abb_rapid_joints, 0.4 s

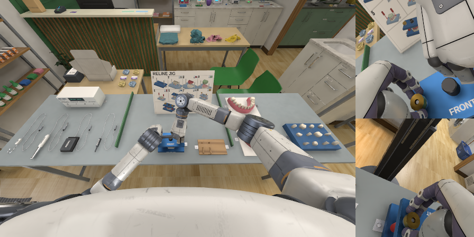R joints 55 14 -75 74 92 -98 -109, 431 -21 94, 0 0 -100, -97 23 0, 22, tips 16 27 125, 24 64 126, 6 65 126, -10 40 66, -22 39 60. L joints 4 19 -39 122 -10 -88 48, 428 104 95, 0 0 -100, -99 -11 0, 22, tips 16 -27 124, 24 -64 126, 6 -65 125, -10 -40 66, -21 -39 60. Torso joints 871. Base. Head 0 54. Camera 123 0 713, 58 0 -81, 0 -100 0
T_ROB_R: MoveAbsJ [55.5,13.8,-75.4,73.6,91.6,-98.1,-108.8], vmax, fine, tool0;
T_ROB_R: g_MoveTo 22.2;
T_ROB_R: Set_thumb [15.6,27.2,124.7];
T_ROB_R: Set_index [24.4,63.6,125.9];
T_ROB_R: Set_middle [6.3,65.3,125.8];
T_ROB_R: Set_ring [-9.6,40.4,65.6];
T_ROB_R: Set_little [-21.6,39.0,59.7];
T_ROB_L: MoveAbsJ [4.2,18.9,-38.7,121.8,-9.9,-87.6,47.8], vmax, fine, tool0;
T_ROB_L: g_MoveTo 21.9;
T_ROB_L: Set_thumb [15.6,-27.4,124.5];
T_ROB_L: Set_index [24.4,-63.9,125.8];
T_ROB_L: Set_middle [6.3,-64.8,125.4];
T_ROB_L: Set_ring [-9.6,-39.9,65.9];
T_ROB_L: Set_little [-21.5,-39.0,59.7];
Set_torso [871.4];
Set_base [0.0,0.0,0.0];
Set_head [0.1,54.3];

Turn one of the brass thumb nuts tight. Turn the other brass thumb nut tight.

T_ROB_R: MoveAbsJ [47.0,24.7,-67.0,87.5,86.9,-78.4,-74.4], vmax, fine, tool0;
T_ROB_R: g_MoveTo 3.7;
T_ROB_R: Set_thumb [16.5,44.2,119.4];
T_ROB_R: Set_index [22.9,55.9,122.6];
T_ROB_R: Set_middle [5.4,54.0,122.0];
T_ROB_R: Set_ring [-9.6,40.4,61.4];
T_ROB_R: Set_little [-20.0,39.0,55.5];
T_ROB_L: MoveAbsJ [11.8,35.8,-41.1,120.6,25.1,-66.7,16.5], vmax, fine, tool0;
T_ROB_L: g_MoveTo 4.3;
T_ROB_L: Set_thumb [16.0,-45.0,119.0];
T_ROB_L: Set_index [21.9,-53.3,122.7];
T_ROB_L: Set_middle [6.3,-56.6,122.1];
T_ROB_L: Set_ring [-9.6,-39.9,61.6];
T_ROB_L: Set_little [-20.4,-40.1,55.5];
Set_base [0.0,-0.1,0.0];
